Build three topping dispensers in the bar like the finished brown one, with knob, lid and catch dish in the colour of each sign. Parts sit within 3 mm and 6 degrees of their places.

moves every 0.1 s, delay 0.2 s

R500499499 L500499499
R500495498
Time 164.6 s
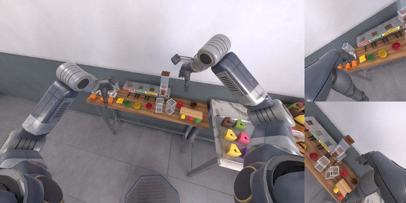C548 R539585359500600500497500600096t515488623i521606624m504606625r487607622l472604602e599575300 L441600348500600500503500400096t515512623i521394624m504394625r487393622l472396602e389590281

R500488496
R500477493
R501466491e504470503
R500463491e509458499
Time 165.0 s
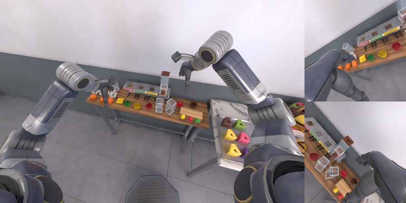C548 R539580358500600500497500600096t515488623i521606624m504606625r487607622l472604602e598572301 L441600348500600500503500400096t515512623i521394624m504394625r487393622l472396602e389590281

R501465491e507458497 Le500499501
R501472492e505469496
R500480495e504474495
R500489497e504483495
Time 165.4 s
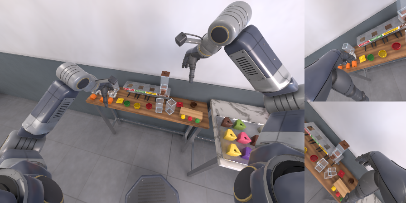C548 R540565355500600500497500600096t515488623i521606624m504606625r487607622l472604602e601555300 L441599348500600500503500400096t515512623i521394624m504394625r487393622l472396602e389590282

hold
hold
R500499499
hold
R500501498 L500502498
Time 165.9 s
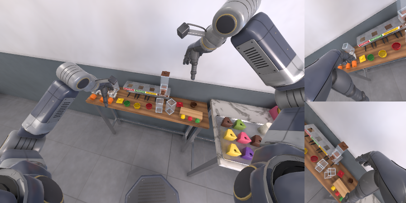C548 R540563354500600500497500600096t515488623i521606624m504606625r487607622l472604602e602551298 L441600348500600500503500400096t515512623i521394624m504394625r487393622l472396602e389590281

R500507498e500508500 L500507498e501509501
R500514499e499515500 L500514499e501516502
R500520499e499521501 L500520499e501521501
R500525499e500525500 L500525499e501524498
R500525499e500525500 L500525499e501524498
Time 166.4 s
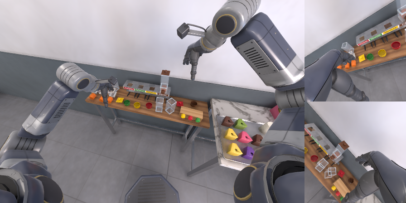C548 R540563354500600500497500600096t515488623i521606624m504606625r487607622l472604602e602552299 L441600348500600500503500400096t515512623i521394624m504394625r487393622l472396602e390592281

R500521498e500522500 L500521499e500521500
R500520498e500521500 L500520499e500520501
R500521499e500522500 L500521499e501521501
R500520499e499521501 L500519499e501520501
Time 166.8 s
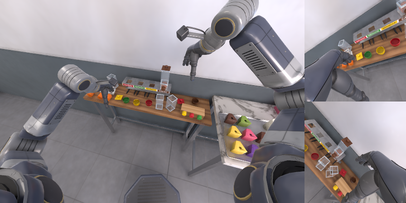C548 R539564354500600500497500600096t515488623i521606624m504606625r487607622l472604602e603553298 L441601348500600500503500400096t515512623i521394624m504394625r487393622l472396602e390593281

R500519499e499520501 L501518499e501519501
R500517499e499519501 L501517499e500518501
R500518499e500519500 L500518498e500519501
R500515498e499518501 L500516498e500518502
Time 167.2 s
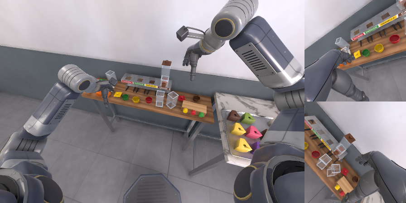C548 R539565354500600500497500600096t515488623i521606624m504606625r487607622l472604602e603553298 L442602348500600500503500400096t515512623i521394624m504394625r487393622l472396602e390593281

R500509498e498513501 L500509499e500512504
R500503499
L500500499
hold
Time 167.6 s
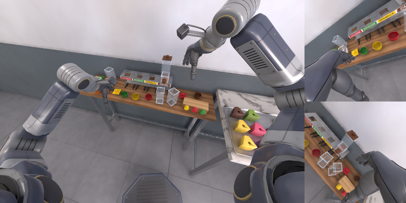C548 R539562354500600500497500600096t515488623i521606624m504606625r487607622l472604602e602550299 L442599348500600500503500400096t515512623i521394624m504394625r487393622l472396602e390590282

hold
hold
B501501499
B506506496
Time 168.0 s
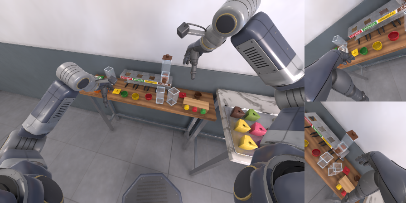C548 R539563354500600500497500600096t515488623i521606624m504606625r487607622l472604602e602551299 L442600348500600500503500400096t515512623i521394624m504394625r487393622l472396602e390590282

B513513491
B521521486
B528528481
B535534477
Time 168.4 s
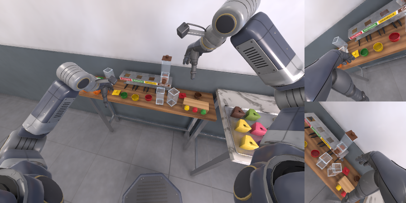C548 R539563355499600500497500600096t515488623i521606624m504606625r487607622l472604602e601551300 L441599349500600500503500400096t515512623i521394624m504394625r487393622l472396602e388590283

B540539473
B543542471
B545544469
B547546468
